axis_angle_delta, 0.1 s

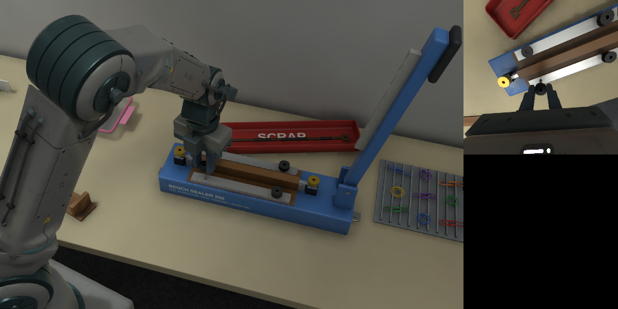R 478 -103 113, 0 -1 -100, -9 -100 1, 23. Base. Camera -138 -466 951, 60 29 -75, 46 -89 2

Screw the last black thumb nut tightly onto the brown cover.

position: 0.1 -0.1 -0.5; gripper: 0.0
base: 0.0 0.0 0.0
